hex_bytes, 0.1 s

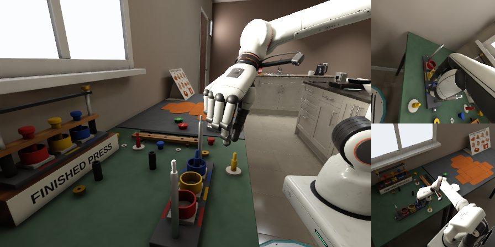R 122 193 448, -3 100 -1, -69 -3 -72, 6, tips 21 47 177, 22 86 178, 9 62 105, -14 58 93, -30 55 85. Base. Camera 337, 0 33 95, 100 0 0

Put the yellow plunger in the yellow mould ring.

7DB7438748117FF76AF45800800800800800800800800800800800800800800800800800800
